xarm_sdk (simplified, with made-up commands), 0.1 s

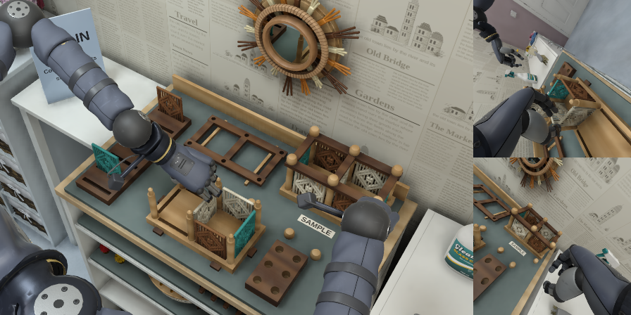R 567 -397 1017, 1 0 -100, 96 26 1, 9, tips 15 30 124, 15 64 125, 6 44 74, -10 40 66, -21 39 59. L 480 -71 955, 42 5 -91, -13 99 0, 20, tips 14 -29 124, 24 -64 126, 6 -65 125, -10 -40 62, -21 -39 57. Base. Camera -23 -618 1931, 48 43 -76, 68 -74 1
right.set_servo_cartesian([567.5, -396.9, 1016.5, 179.5, 0.0, 105.3])
right.set_gripper_position(82)
right.move_thumb(14.9, 29.6, 123.9)
right.move_index(15.2, 64.1, 125.3)
right.move_middle(6.4, 43.6, 74.1)
right.move_ring(-9.7, 40.0, 65.7)
right.move_little(-21.4, 38.8, 59.3)
left.set_servo_cartesian([480.1, -71.4, 954.8, -179.7, 24.7, -172.3])
left.set_gripper_position(181)
left.move_thumb(14.5, -29.1, 124.3)
left.move_index(23.6, -64.4, 125.5)
left.move_middle(6.3, -64.6, 125.3)
left.move_ring(-10.0, -40.3, 61.7)
left.move_little(-21.3, -38.9, 57.2)
base.move(0.0, 0.0, 0.0)

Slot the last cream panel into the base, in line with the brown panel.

right.set_servo_cartesian([567.5, -396.5, 1017.3, 179.5, 0.0, 105.3])
right.set_gripper_position(83)
right.move_thumb(15.2, 29.9, 124.0)
right.move_index(15.2, 63.2, 125.2)
right.move_middle(6.4, 43.3, 73.9)
right.move_ring(-9.8, 40.0, 65.5)
right.move_little(-20.9, 38.9, 59.1)
left.set_servo_cartesian([484.2, -46.0, 969.9, -178.3, 22.8, -164.1])
left.set_gripper_position(182)
left.move_thumb(14.5, -29.2, 124.3)
left.move_middle(6.3, -64.7, 125.2)
left.move_ring(-10.0, -40.3, 63.4)
left.move_little(-21.1, -39.3, 59.1)
